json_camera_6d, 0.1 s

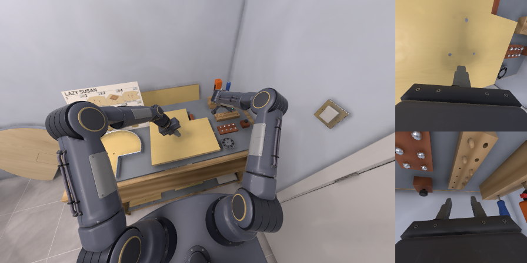R 233 -166 908, 54 9 84, -59 -67 45, 46. L -115 19 793, 41 47 78, 87 -44 -20, 0. Base. Head -14 52. Camera 739, 0 -61 -79
{"right": {"position": [0.233, -0.166, 0.908], "rotation": [-0.600, 0.738, 0.308, -0.591, -0.669, 0.451], "gripper": 0.046}, "left": {"position": [-0.115, 0.019, 0.793], "rotation": [-0.256, -0.765, 0.591, 0.875, -0.444, -0.196], "gripper": 0.000}, "base": [0.000, 0.000, 0.000], "head": [-0.243, 0.906]}

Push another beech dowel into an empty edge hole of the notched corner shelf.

{"right": {"position": [0.254, -0.176, 0.947], "rotation": [-0.473, 0.784, 0.402, -0.630, -0.620, 0.467], "gripper": 0.046}, "left": {"position": [-0.115, 0.019, 0.794], "rotation": [-0.256, -0.765, 0.591, 0.875, -0.443, -0.196], "gripper": 0.000}, "base": [0.000, 0.000, 0.000], "head": [-0.243, 0.906]}
